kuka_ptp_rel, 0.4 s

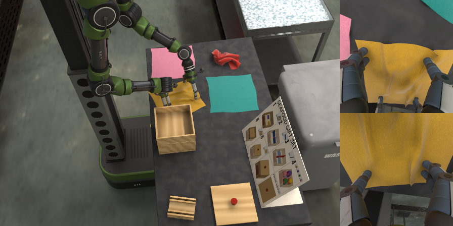R joints -18 -19 85 42 -70 75, 259 -90 16, 1 -1 -100, 29 -96 1, 110, tips 0 -65 146, 12 63 147, -12 63 147. L joints -28 3 63 40 -43 112, 418 -14 16, 0 1 -100, 30 -95 -1, 121, tips 0 70 145, 12 -68 147, -12 -68 147. Torso joints 842. Base. Camera 300 -1272 1566, -1 58 -81, 99 -8 -7

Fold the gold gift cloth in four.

R: PTP_REL {A1 -0.15, A2 0.02, A3 -0.08, A4 0.04, A5 0.14, A6 0.06}
R: GRIP(82.6)
R: SET_thumb({thumb_x 0.0, thumb_y 11.5, thumb_z 1.3})
R: SET_index({index_x 0.0, index_y -9.7, index_z 1.0})
R: SET_middle({middle_x 0.0, middle_y -9.7, middle_z 0.9})
L: GRIP(118.8)
L: SET_thumb({thumb_x 0.0, thumb_y -1.0, thumb_z 0.8})
